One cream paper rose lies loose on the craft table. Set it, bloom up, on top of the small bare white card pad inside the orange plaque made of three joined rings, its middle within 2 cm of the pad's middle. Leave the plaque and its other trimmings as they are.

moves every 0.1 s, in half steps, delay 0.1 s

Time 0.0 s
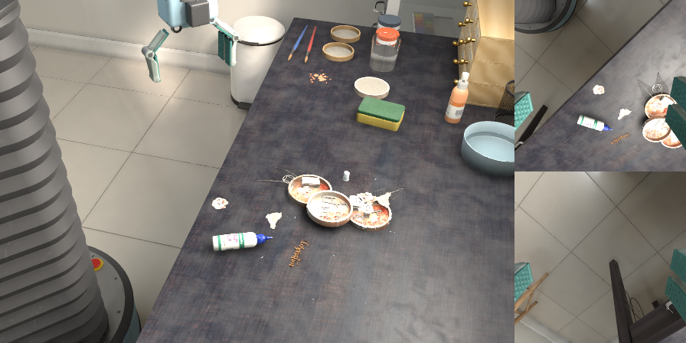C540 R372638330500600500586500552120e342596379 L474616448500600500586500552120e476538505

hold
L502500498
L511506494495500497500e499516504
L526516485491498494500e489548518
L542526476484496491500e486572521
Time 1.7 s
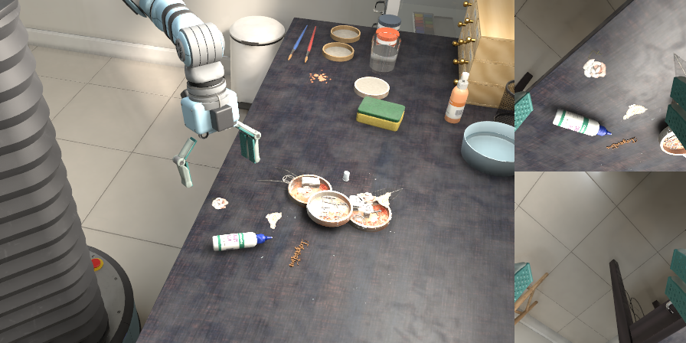C540 R372638330500600500586500552120e342596379 L485657429512598483581501559120e447599490

hold
hold
hold
L502512498500500500460
L501526496500500500460
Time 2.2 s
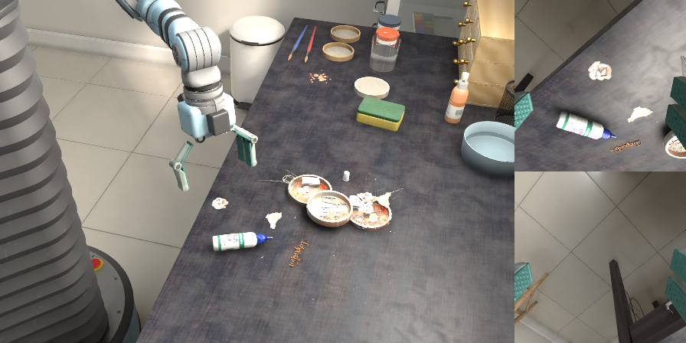C540 R372638330500600500586500552120e342596379 L484658429512598483581501559120e446600490

L503536493500500500460
L505542493500500498460
L505538493500500498463
L503530495
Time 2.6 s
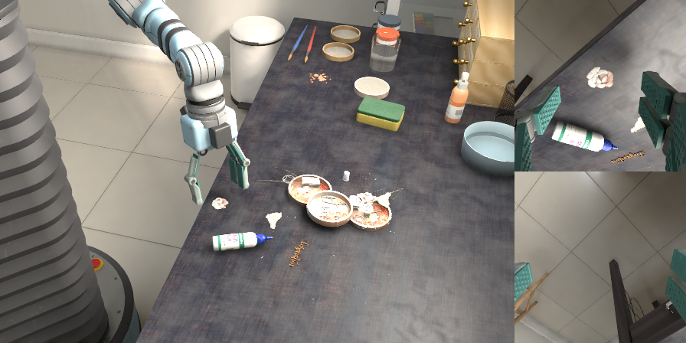C540 R372638330500600500586500552120e342596379 L485666427511598483581501559062e444602485

L501520496
L502512498
L500506500
L500502500
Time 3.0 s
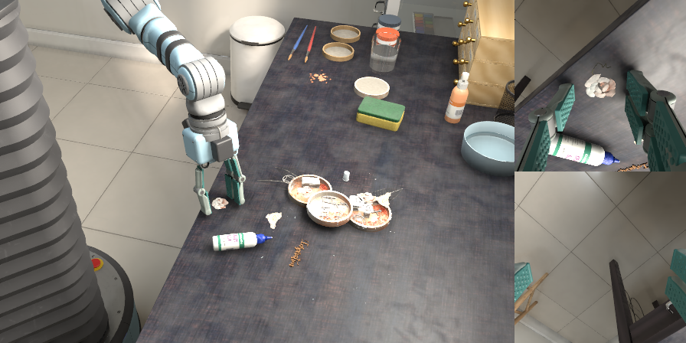C540 R372638330500600500586500552120e342596379 L486670427512598483581501559051e443603484

hold
L500500500500500500474
hold
hold
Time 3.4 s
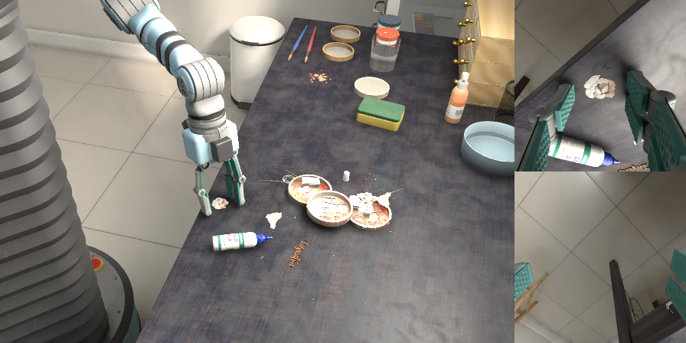C540 R372638330500600500586500552120e342596379 L486670427512598483581500559047e443603483

hold
hold
hold
L500502500498500500496
hold
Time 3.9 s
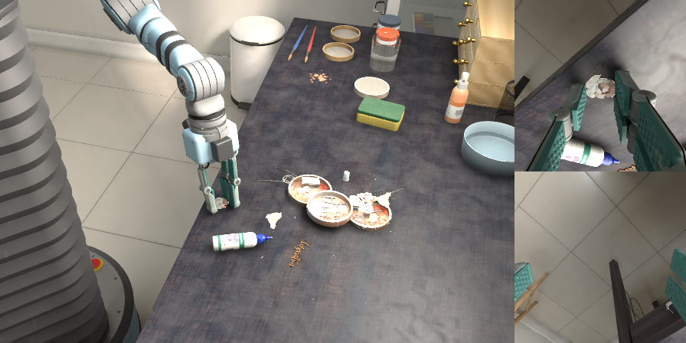C540 R372638330500600500586500552120e342596379 L486670427512598483581500559028e443603484

hold
hold
hold
L500484502
L503466508500500500500
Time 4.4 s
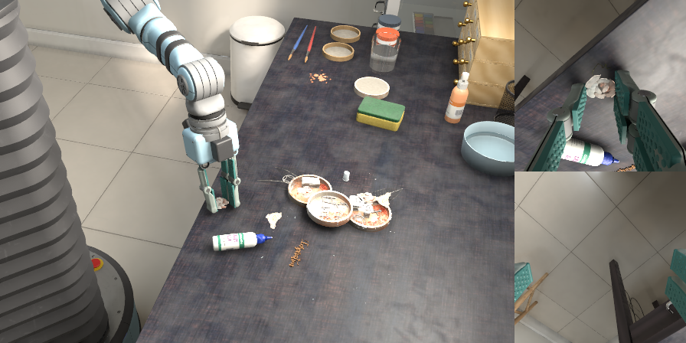C540 R372638330500600500586500552120e342596379 L486669427512598483581500559027e443603485

L516450519
L533442526
L553446533500500500500
L570454536
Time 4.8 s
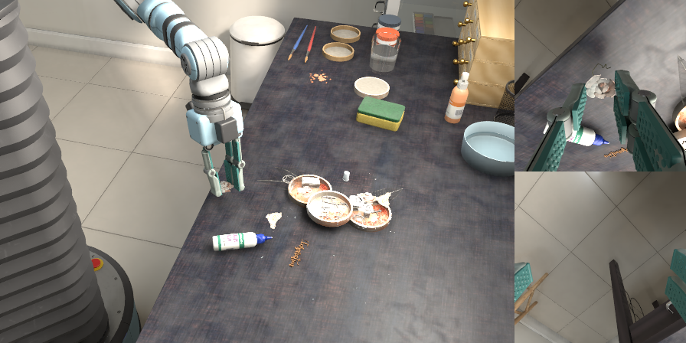C540 R372638330500600500586500552120e342596379 L490659431513598482581500559027e451596491

L580466538500500498500
L586476535
L588486537
L585494533501500496500
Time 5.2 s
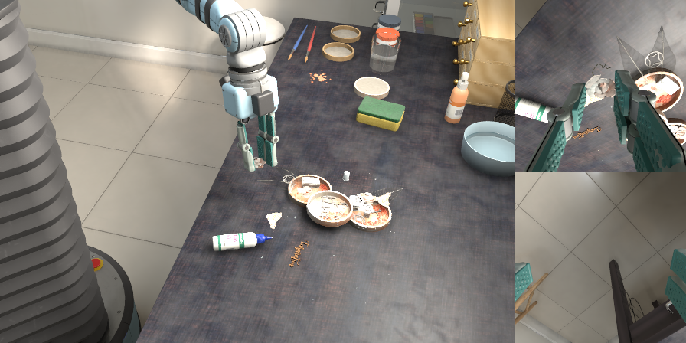C540 R372638330500600500586500552120e342596379 L507652438512598482581501558027e461587492

L583504530501500494500
L576512525
L556520516501498494500
L536524508
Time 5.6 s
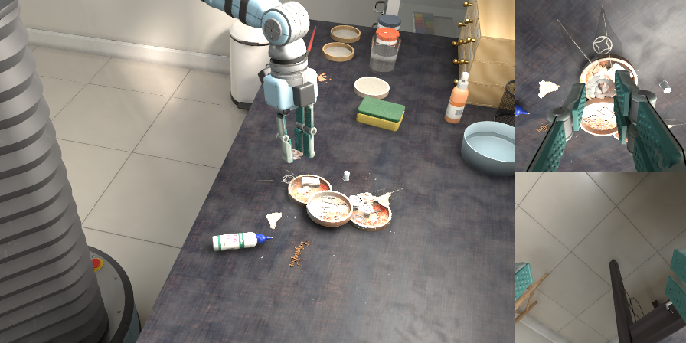C540 R372638330500600500586500552120e342596380 L523654444513597481581501558027e466585484

L514516501
hold
hold
hold
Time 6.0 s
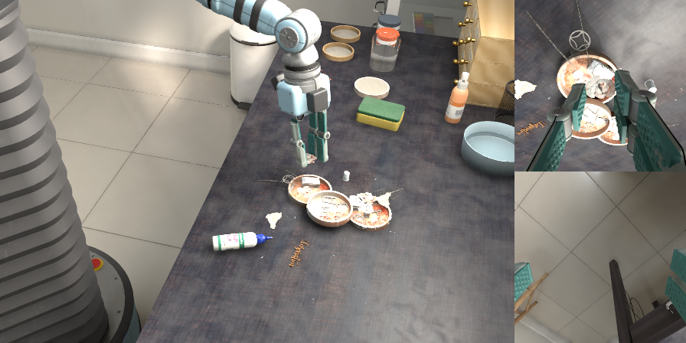C540 R372638330500600500586500552120e342596379 L526657445515597482581498559027e466585481

hold
L504520497
L509538494
L509540492500500498500
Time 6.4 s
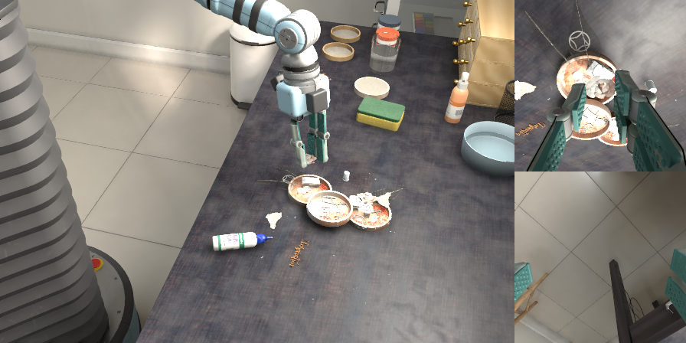C540 R372638330500600500586500552120e342596379 L527658445515597482581499559027e466585480

L507534493
L503526495
L502516498
hold
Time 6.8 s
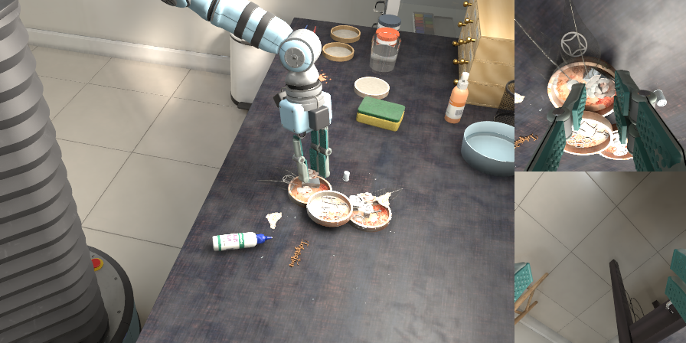C540 R372638330500600500586500552120e342596379 L528666443515597481581499559027e468583469

hold
L500500498
hold
L500500500500500500516
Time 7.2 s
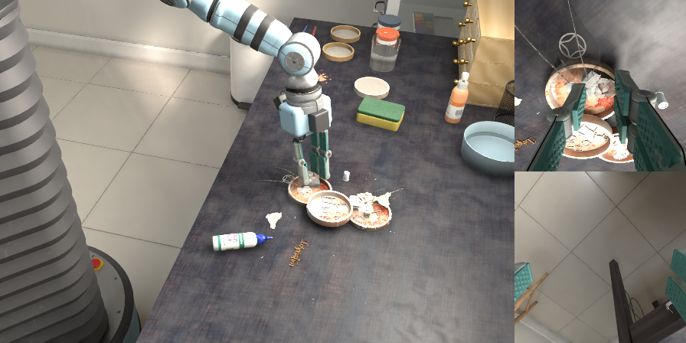C540 R372638330500600500586500552120e342596379 L528666443516597482581498559027e468583468

hold
hold
hold
L500496500
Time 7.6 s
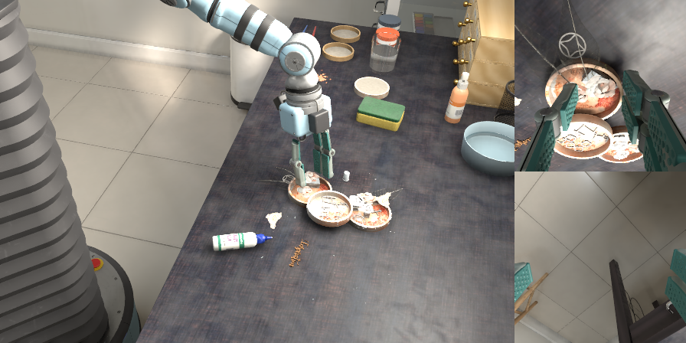C540 R372638330500600500586500552120e342596379 L528666443516597482581498559044e468583468

L497482505
L493462507
L488438512
L484420515498502500540
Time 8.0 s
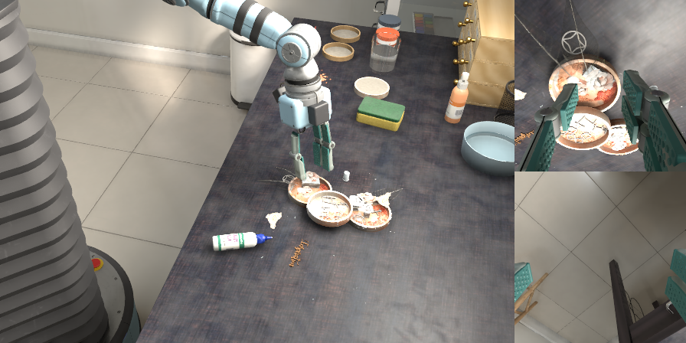C540 R372638330500600500586500552120e342596379 L527659444517597482581497559044e466585479

L485416517498502502540
L486424515499502504540
L488438512499500504540
L491458508498500502540
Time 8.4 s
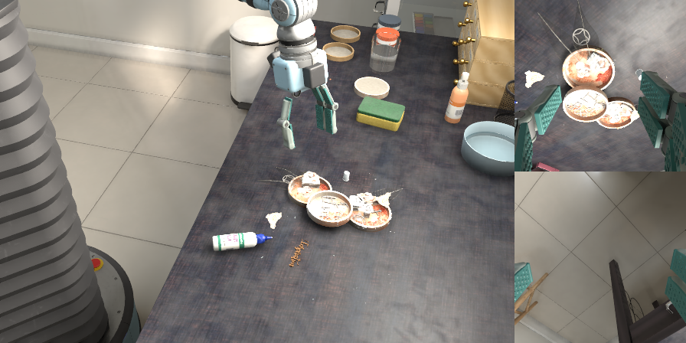C540 R372638330500600500586500552120e342596379 L525643448517597482581497559095e467579494

L494478503498502502525
hold
hold
L500500500500500502500
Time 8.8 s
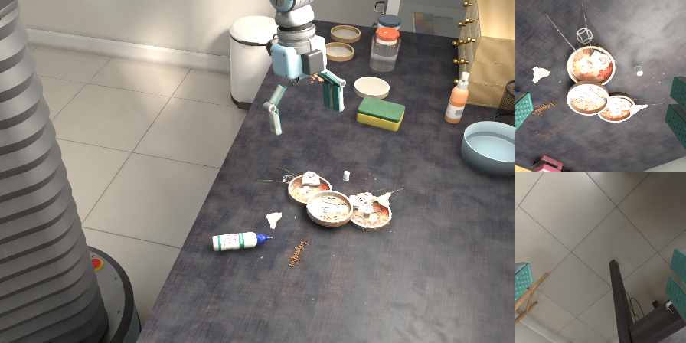C540 R372638330500600500586500552120e342596379 L524640448516597481581498558120e468577496

hold
hold
hold
hold
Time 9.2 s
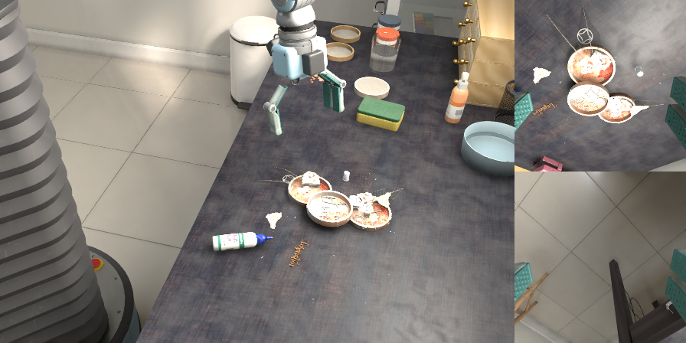C540 R372638330500600500586500552120e342596379 L524640448515597482581498558120e468577495

hold
hold
hold
hold
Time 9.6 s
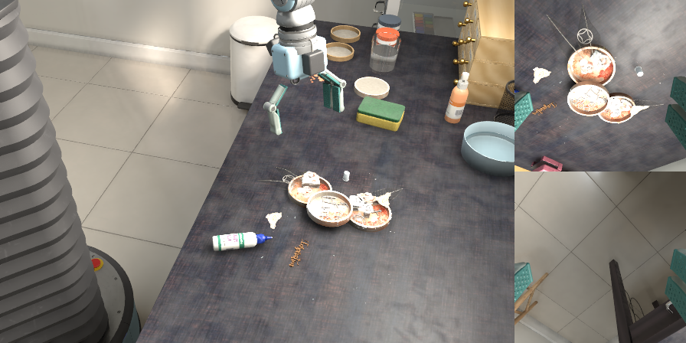C540 R372638330500600500586500552120e342596379 L524640448515597482581498558120e468577495

hold
hold
hold
hold
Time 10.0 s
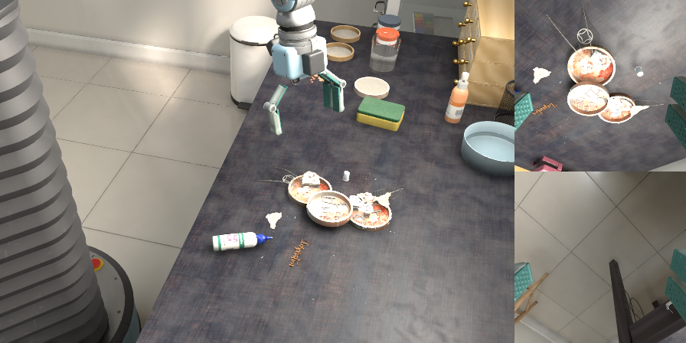C540 R372638330500600500586500552120e342596379 L524640448515597482581498558120e468577495

done
